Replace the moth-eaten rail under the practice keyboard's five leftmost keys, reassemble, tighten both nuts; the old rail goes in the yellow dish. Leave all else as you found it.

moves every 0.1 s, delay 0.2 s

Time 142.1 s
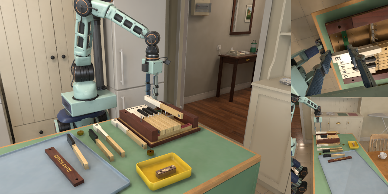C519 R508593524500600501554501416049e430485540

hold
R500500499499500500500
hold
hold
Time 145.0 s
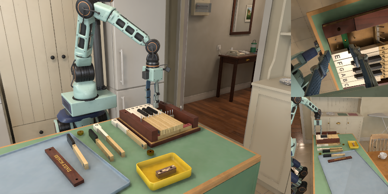C519 R508598524500600500554500416058e433486537

R458476473
R449490467501500500504
R444497464
R444500465
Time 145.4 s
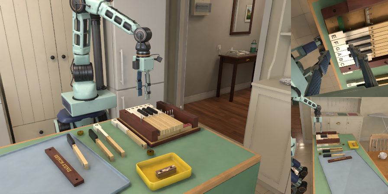C519 R494586515501600500554500416058e423481549

R445507465
R450516468
R460529475
R474539484
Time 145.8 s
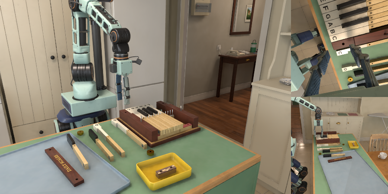C519 R470587499501600501554500416062e418480559

R488536492
R496526498
R500513500
hold
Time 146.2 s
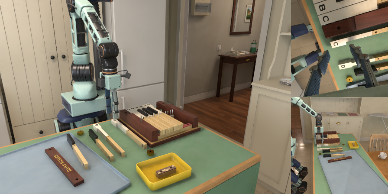C519 R461602493500600501554501416062e417481551

hold
hold
R500508500
R500517500
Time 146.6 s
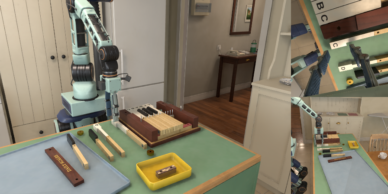C519 R461604493500600500554500416062e417481548

R500520500
R500516500
R500510501
hold
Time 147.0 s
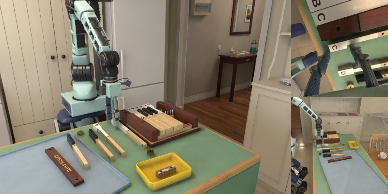C519 R461611493500600500554500416062e418482544

hold
R500499499500500500460
R500500499500500500460
R500500500500500500460
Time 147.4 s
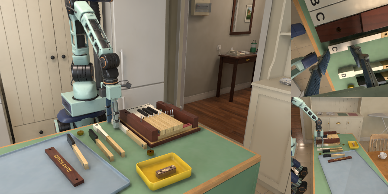C519 R461612493500600500554500416062e418482542

R500500500500499500460
R500500500500499500490
R500500500500500500490
R500500500500500500490
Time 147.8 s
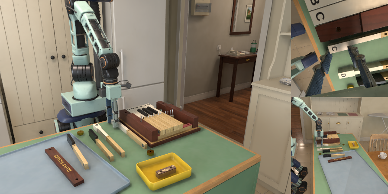C519 R461612493500600500555500416049e418482542

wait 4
R500486500
R501471500
R504457502
R508451505
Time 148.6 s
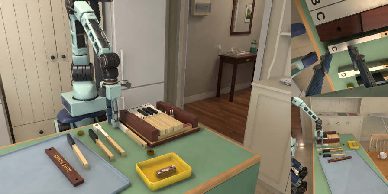C519 R461610493500600501555501416049e418482543

R518451511
R529458518
R541473526
R549488531
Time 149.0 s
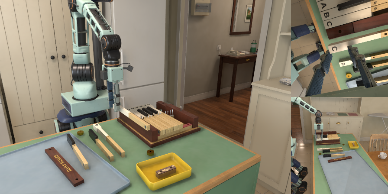C519 R465590496500600500555500416049e417480558

R553497533
R554500534500500499500
R553502534e513505471
R551505533
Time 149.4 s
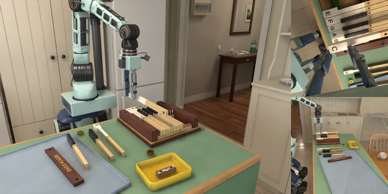C519 R485583509499600500555501416049e419480557

R544513528
R535521522500500499500
R521522513
R509517505
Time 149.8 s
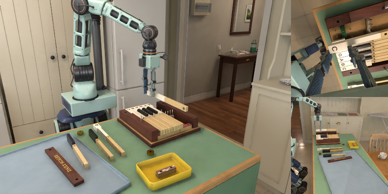C519 R508587524499600500554501416049e430485540

R501511501
R499505499
R499502499
hold
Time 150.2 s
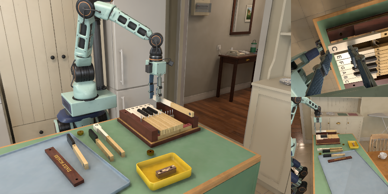C519 R512593526499600500554501416049e433486537

R500500500
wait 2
R500502500
R500504500
R500506500499501499500
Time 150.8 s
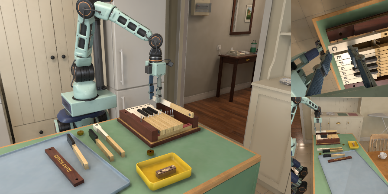C519 R512594526500600500554500416049e433486537

R500507500
R500505501
hold
hold
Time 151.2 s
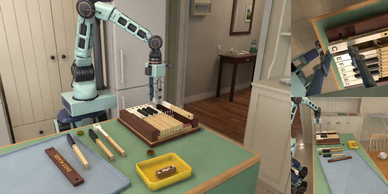C519 R512596526500600500554499416049e434487536

hold
R500505499
R500511500
R499514500
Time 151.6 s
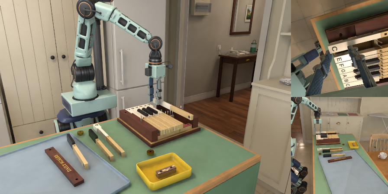C519 R512597526500600500554499416049e434487536

R500512500
R500507500
hold
hold
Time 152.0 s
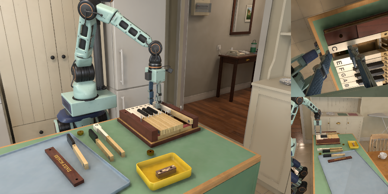C519 R512602526500600500554500416049e436488534

hold
R500500500500500500510
R500500500500500500509
hold
hold
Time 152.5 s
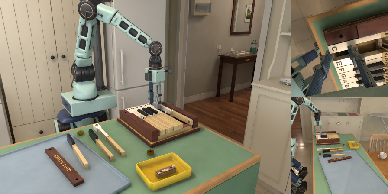C519 R512603526500600500554500416049e436488534

R500492500
R500478500
R495467493500506500500
R487463480500516500500
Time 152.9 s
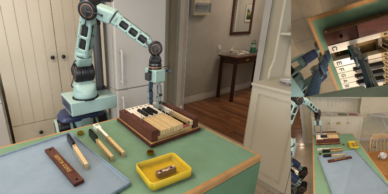C519 R512600526500600500554500416058e434487536

R478470466500524500500
R470482454500529500500
R466493446501530500467
R464499444501530501500
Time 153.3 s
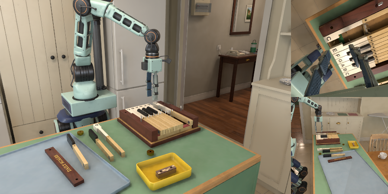C519 R506587518501600499535499406058e428484542

R464501444500530501500
R464500445499530501500
R464501444499531501500
R465503444499530500500
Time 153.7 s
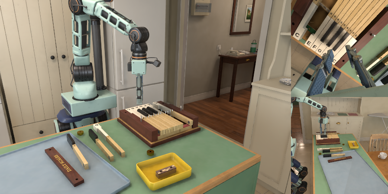C519 R489585491500600501484501401026e423484539

R465508445499530500500
R465512447499530501500e494511472
R469520453499528501500
R475528461499526500500
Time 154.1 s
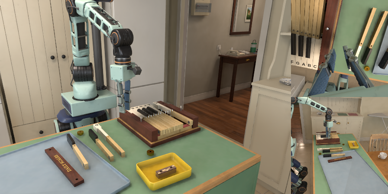C519 R473587467500600500442501418025e421487529

R484530475499520500500
R493527488499513500500
R499518497499506500500
hold
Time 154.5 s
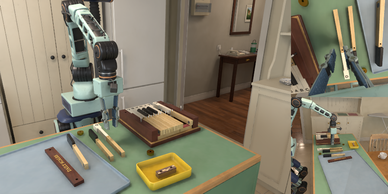C519 R464598453500600501419501441025e420491520

R500502501
R500500501500500500500
hold
R500505500
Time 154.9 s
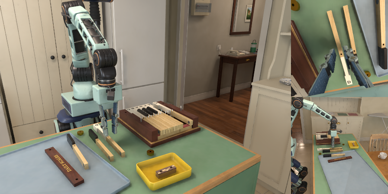C519 R464602452501600500416500445025e421492519

R500514500
R500520500
R500519500
R500514500
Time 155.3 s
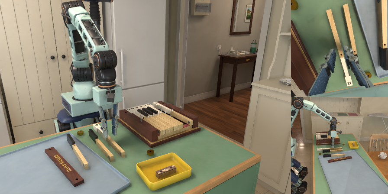C519 R464605453500600500416500446025e421493517

hold
hold
hold
R500500500500501500475
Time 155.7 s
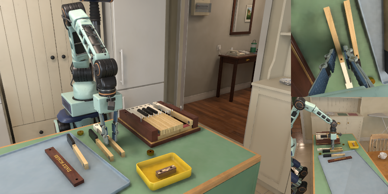C519 R464611452500600500416500446025e422495515

hold
hold
hold
hold
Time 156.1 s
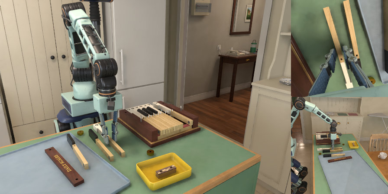C519 R464611453500600500416500446018e422495515

hold
hold
hold
R500484500
